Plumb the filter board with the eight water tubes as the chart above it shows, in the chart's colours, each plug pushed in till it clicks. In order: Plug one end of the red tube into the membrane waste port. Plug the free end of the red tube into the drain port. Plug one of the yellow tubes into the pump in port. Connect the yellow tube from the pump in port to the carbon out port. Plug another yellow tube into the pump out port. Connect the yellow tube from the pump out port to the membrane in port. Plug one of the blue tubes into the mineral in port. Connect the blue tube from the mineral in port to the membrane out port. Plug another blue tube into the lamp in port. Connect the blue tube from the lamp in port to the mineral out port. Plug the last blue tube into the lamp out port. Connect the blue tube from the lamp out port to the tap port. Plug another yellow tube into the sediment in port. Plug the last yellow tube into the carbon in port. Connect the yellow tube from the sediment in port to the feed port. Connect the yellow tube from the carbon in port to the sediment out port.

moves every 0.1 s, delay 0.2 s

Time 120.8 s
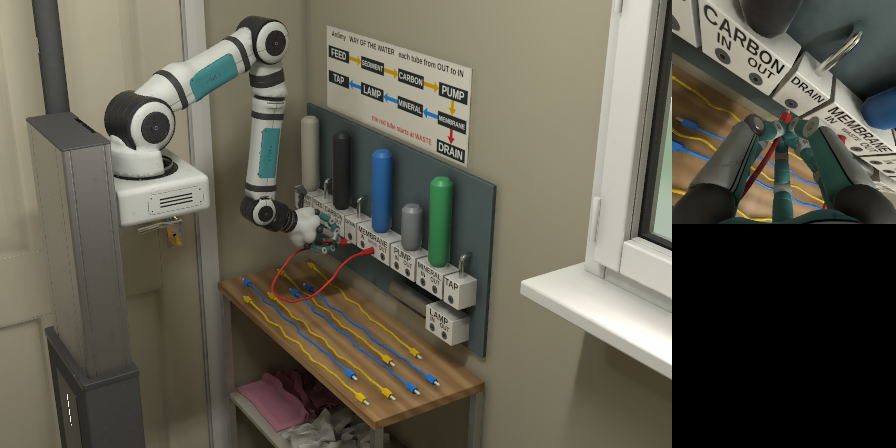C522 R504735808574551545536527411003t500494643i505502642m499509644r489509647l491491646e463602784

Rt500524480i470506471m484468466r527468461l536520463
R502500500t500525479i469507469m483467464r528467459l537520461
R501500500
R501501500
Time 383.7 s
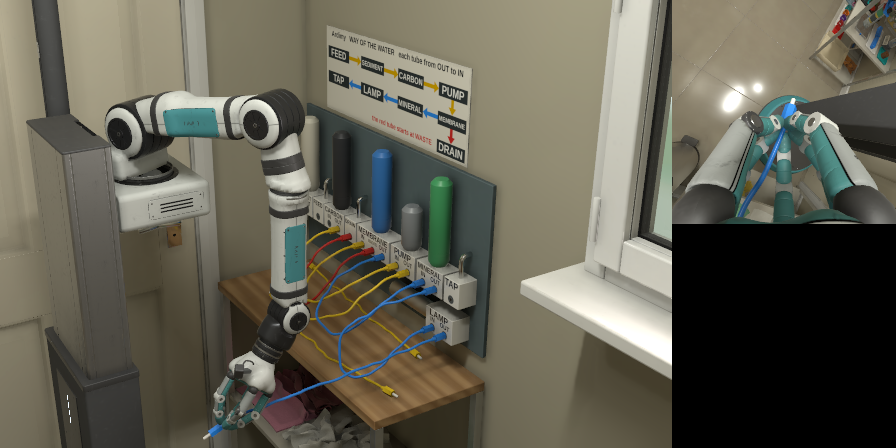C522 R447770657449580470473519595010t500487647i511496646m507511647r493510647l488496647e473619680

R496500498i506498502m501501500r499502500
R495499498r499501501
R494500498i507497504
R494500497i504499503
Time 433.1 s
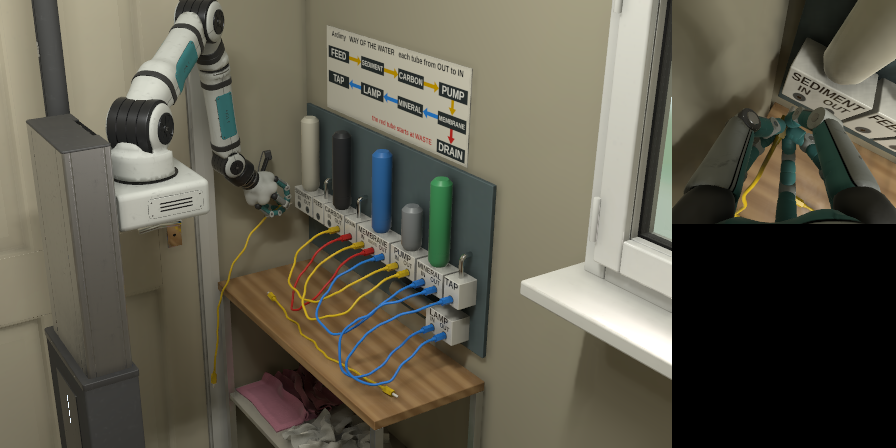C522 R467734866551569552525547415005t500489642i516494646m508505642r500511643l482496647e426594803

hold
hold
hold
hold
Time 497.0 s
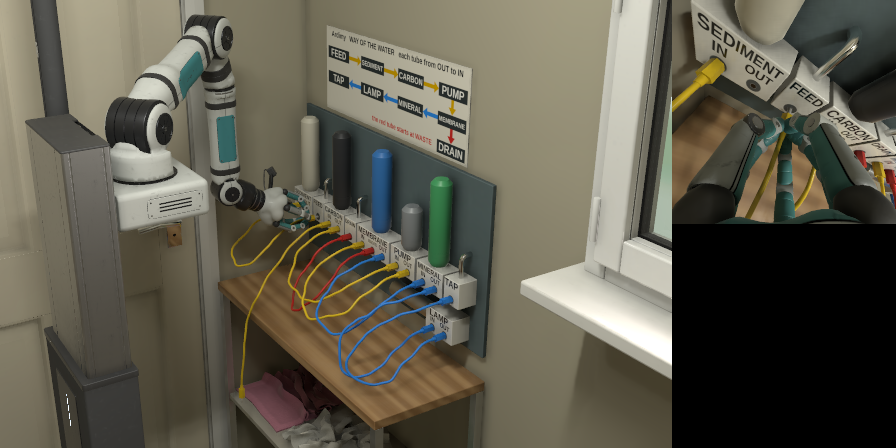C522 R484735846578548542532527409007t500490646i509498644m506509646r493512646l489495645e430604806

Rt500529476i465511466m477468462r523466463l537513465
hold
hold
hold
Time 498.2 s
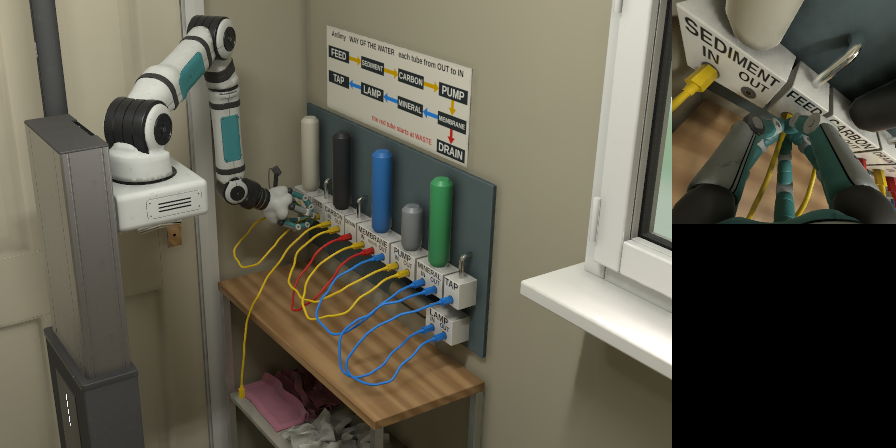C522 R487735847577548542532527409007t500491645i509498644m506509646r493512646l488496645e432605805

R505500502i466511467r523467463l536513465
R500499499t500519485i476507479m483476475r517474476l527509477
R497498497t500499496i497500495m497495493r503493493l505502494
R495497495t500485500i515495502m508511500r492508500l488497501
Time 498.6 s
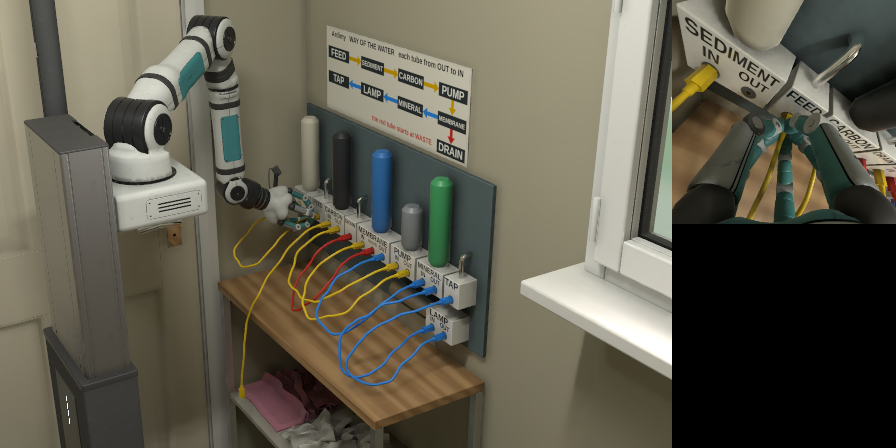C522 R487735847577548542532527409007t500490646i509498644m506509646r493512646l489496645e433605805

R490493493t500483501i518494503m510514501r490511501l485497502
R485488491501501500500t500485503i515496505m510515503r489512503l484497504
R484483490502504501500t500494501m505507502r495507502l492498502
R485478491503509502500t500499501m501502501r499502501l498499501
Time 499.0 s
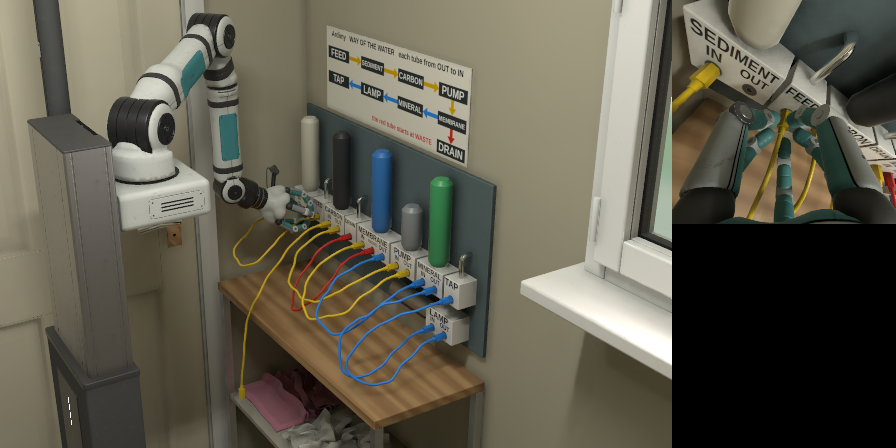C522 R484733846577548541532527409031t500476646i522493645m513518645r487519645l478493645e431603806

R486473491507519504500i501500500r501499500l501500500
R487471491512528506500
R488472491515532508500
R490474490516532509500
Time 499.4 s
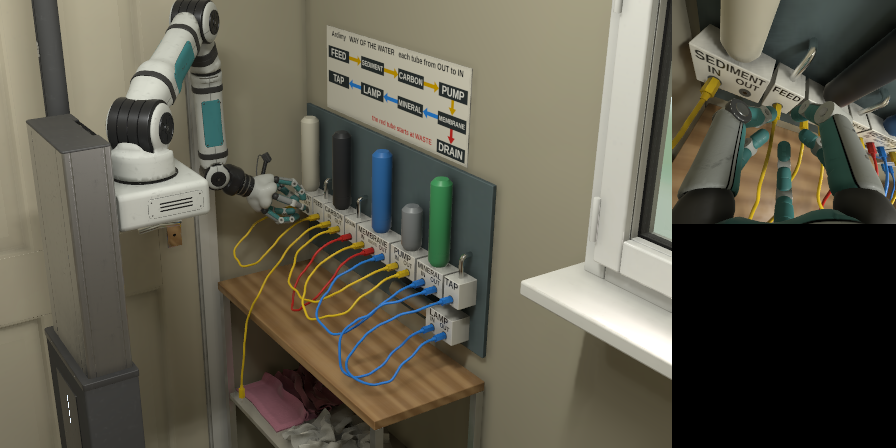C522 R478724842582548529512536407039t500473647i526492647m516522647r484522647l474491647e423595804

R491476488516531509500
R493477487516531510500
R494480486516531511500
R495484483515531511500
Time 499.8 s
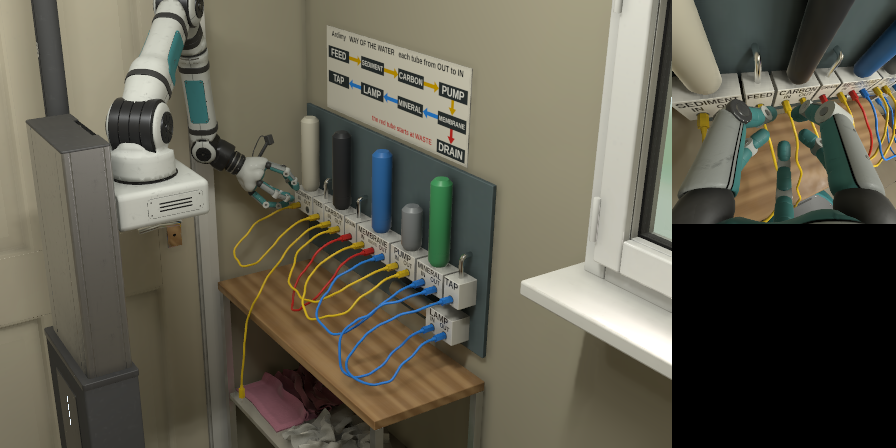C522 R473712836582557500461556427038t500473647i526492647m516522647r484522647l474492647e415582798

R495489481514532511500
R497493480513532511500
R498498480513532511500
R500504481512532511500
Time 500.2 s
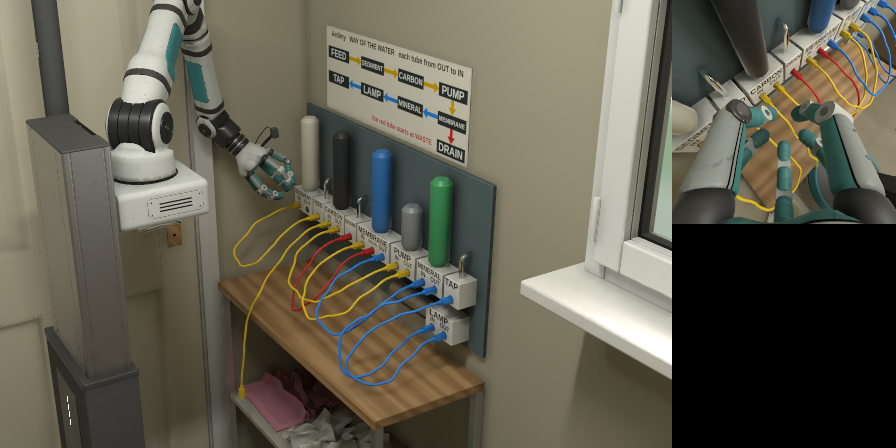C522 R471708828567571480427559466038t500473647i526492647m516522647r484522647l474492647e417575791

R502509485511532510500
R504513489511532510500
R505516493511532510500
R506517496511532510500
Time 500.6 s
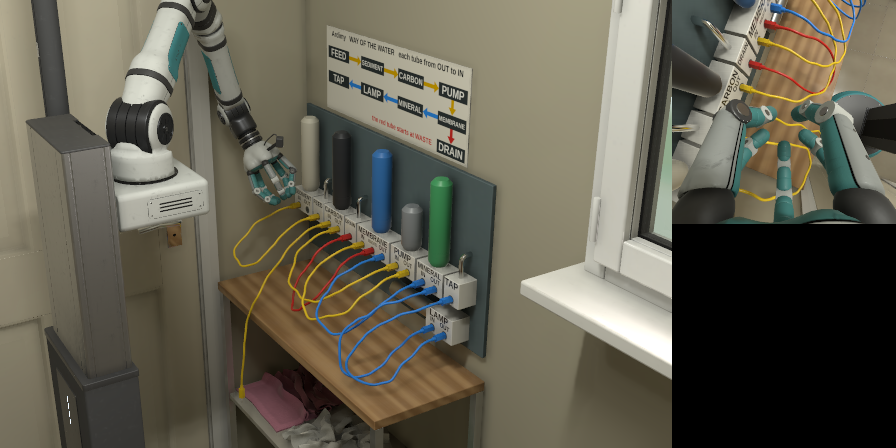C522 R470711822546583468414551509038t500473647i526492647m516522647r484522647l474492647e422574789

R508517499511532509500
R509516500511532509500
R509516501511532509500
R509516502511533509500
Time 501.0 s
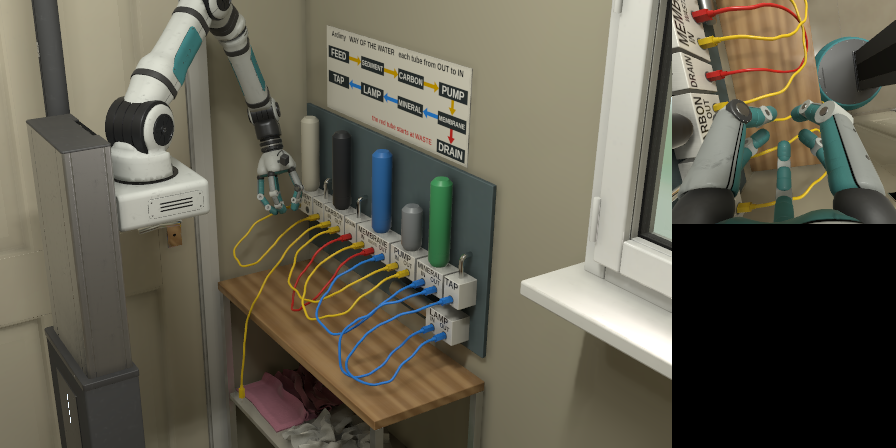C522 R473719822518593467424534556038t500473647i526492647m516522647r484522647l474492647e432578788

R508516501510533509500
R508516501509532508500
R507514501508526507500
R505511500506519505500
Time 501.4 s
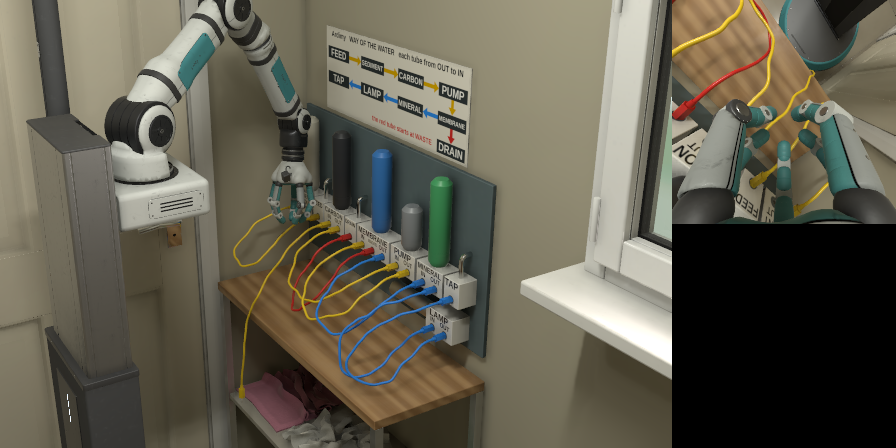C522 R476728823489598482463513592038t500473647i526492647m516522647r484522647l474492647e445585786

R503510500503511503500
R502511500
R502508500
R502504500
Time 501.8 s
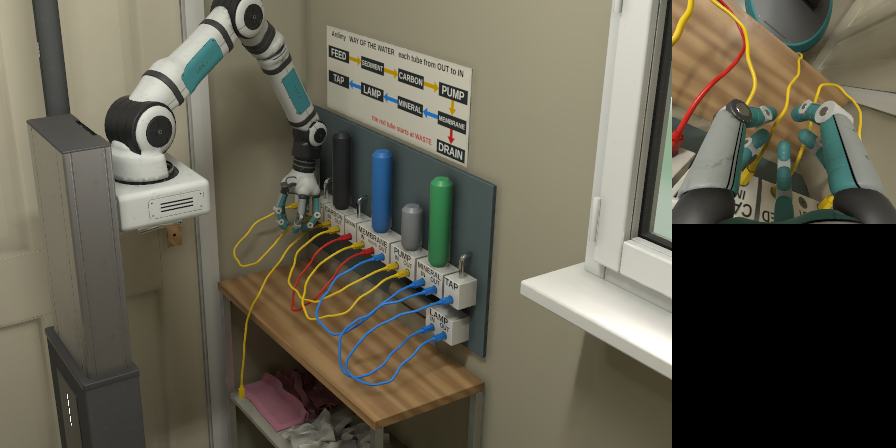C522 R478733824482598489480507598038t500473647i526492647m516522647r484522647l474492647e450589785

hold
hold
hold
R494508494499499503500
R488518490497497506500
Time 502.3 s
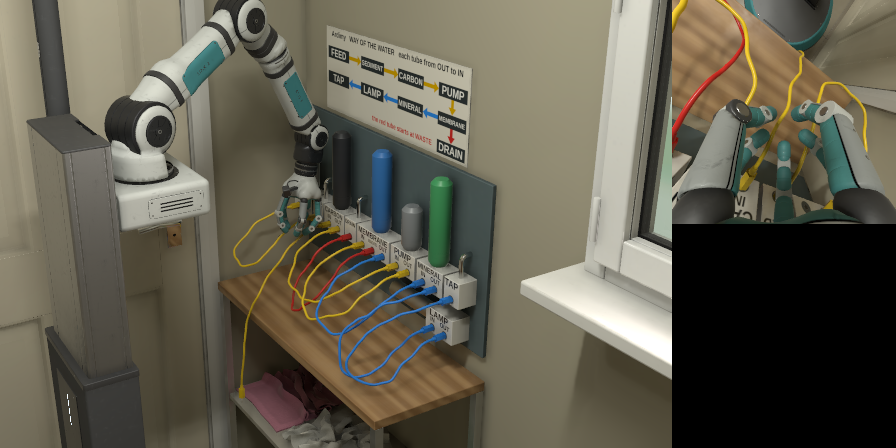C522 R478734825482598490480507598038t500473647i526492647m516522647r484522647l474492647e451590786

R486522488496497507500
R488521490496497506500
R492521493498498504500
R496520496
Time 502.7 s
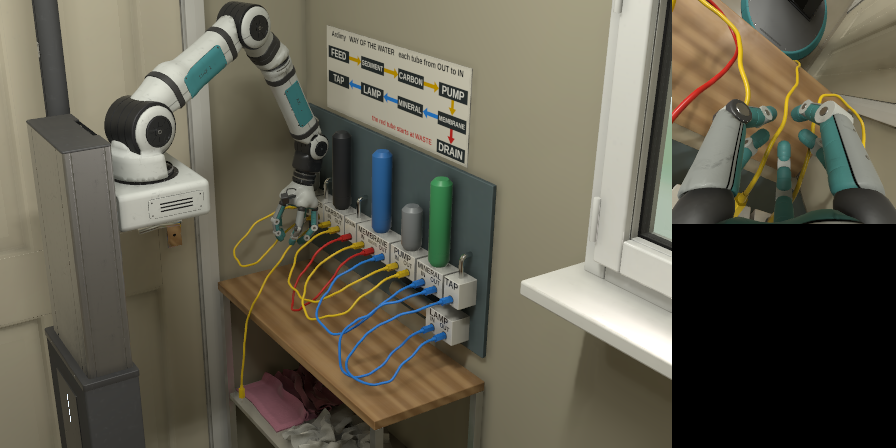C522 R474740822475596485476509597038t500473647i526492647m516522647r484522647l474492647e453595788

R499517498
R500513498
R500507499
hold
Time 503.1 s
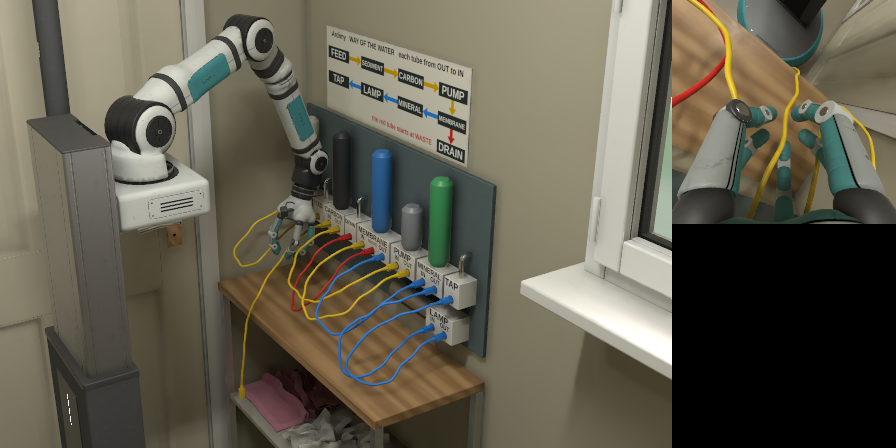C522 R472749820472594483474510596038t500473647i526492647m516522647r484522647l474492647e455603791

hold
hold
hold
R500501499t500503500i498500500m499498500r501498500l502501500
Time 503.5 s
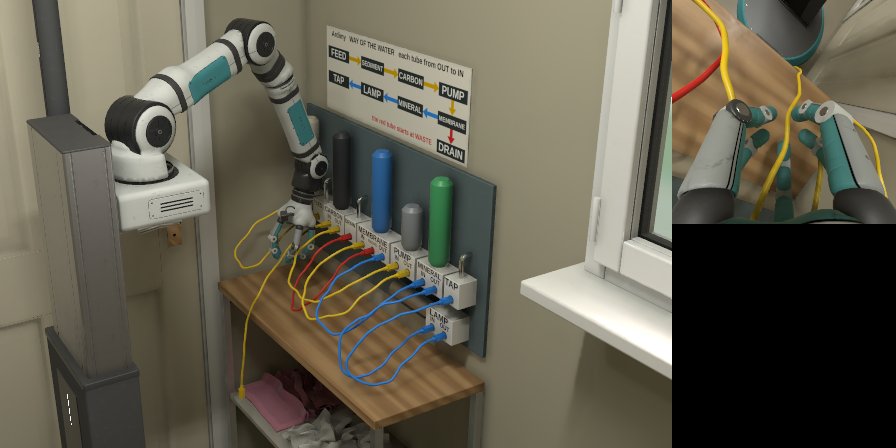C522 R472751820472595483474510596038t500473647i526492647m516522647r484522647l474492647e455604791

R500502498t500506500i495501500m497495500r503496500l505502500
R499502498r503496500l505502500
R499501498t500506500i495502500m497495500r503496500l506502500
R498501498t500505500i495502500m497495500r503496500l506502500
